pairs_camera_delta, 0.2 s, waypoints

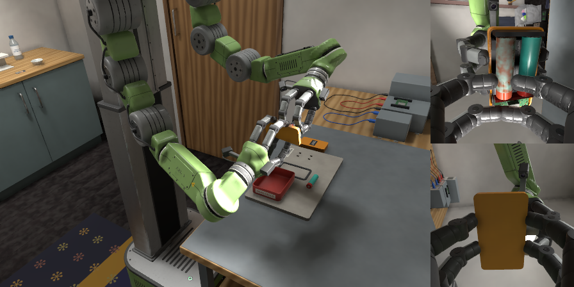R 165 -29 864, 64 -62 46, -23 -72 -65, 47, tips 19 -32 145, 18 31 145, -18 31 145, -18 -32 145. L 186 -40 849, -50 80 -34, 37 55 75, 12, tips 18 15 131, 18 -12 132, -18 -5 129, -18 5 128. Base. Camera 750, -6 -85 -53

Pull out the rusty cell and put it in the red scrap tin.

R: position x=+0 y=-1 z=+0 rotation rx=+0.0 ry=+0.1 rz=+0.0 grip=-15 thumb thumb_x=+0 thumb_y=+47 thumb_z=-25 index index_x=+0 index_y=-62 index_z=-45 middle middle_x=+0 middle_y=-61 middle_z=-45 ring ring_x=+0 ring_y=+62 ring_z=-43 | L: position x=+4 y=-4 z=+2 rotation rx=-0.1 ry=-0.1 rz=+0.0 grip=-12 thumb thumb_x=+0 thumb_y=-17 thumb_z=-11 index index_x=+0 index_y=+27 index_z=-21 middle middle_x=+0 middle_y=+21 middle_z=-16 ring ring_x=+0 ring_y=-21 ring_z=-16 | base forward=+0 left=+0 turn_left=+0.0
